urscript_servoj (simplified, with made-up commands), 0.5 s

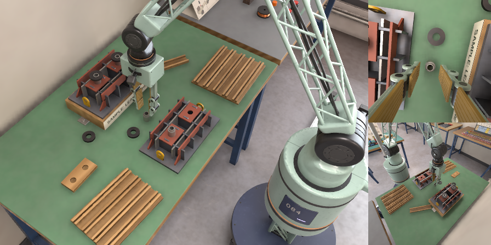R joints 77 28 116 1 37 -78, 179 -637 907, 1 1 -100, 1 -100 -1, 45. Torso joints 21. Base. Camera 878 -60 2001, -52 -31 -80, -54 84 3
servoj([1.3451, 0.4914, 2.0242, 0.0137, 0.6388, -1.3616])
rq_move(189)
set_torso([0.021])
set_base([0.000, 0.000, 0.0000])

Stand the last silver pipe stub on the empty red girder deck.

servoj([1.3426, 0.4934, 2.0366, 0.0030, 0.6093, -1.3500])
set_base([0.000, 0.000, 0.0001])
